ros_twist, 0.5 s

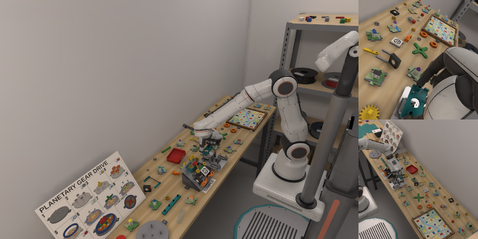R 516 108 98, 17 0 -99, 2 -100 0, 44, tips 20 22 177, 21 111 178, 9 64 89, -14 61 79, -31 59 72. Base. Camera -60 1024 1004, 54 -65 -54, -80 -60 -8

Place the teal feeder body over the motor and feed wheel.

twist: {linear: {x: 0.001, y: -0.002, z: -0.008}, angular: {x: 0.01, y: -0.01, z: -0.03}}
gripper: {position: 0.029}
thumb: {thumb_x: 0.003, thumb_y: 0.000, thumb_z: 0.000}
index: {index_x: 0.000, index_y: 0.000, index_z: 0.000}
middle: {middle_x: 0.000, middle_y: 0.000, middle_z: 0.000}
ring: {ring_x: 0.000, ring_y: 0.000, ring_z: 0.000}
little: {little_x: 0.000, little_y: 0.000, little_z: 0.000}
cmd_vel: {linear: {x: 0.000, y: 0.000}, angular: {z: 0.000}}
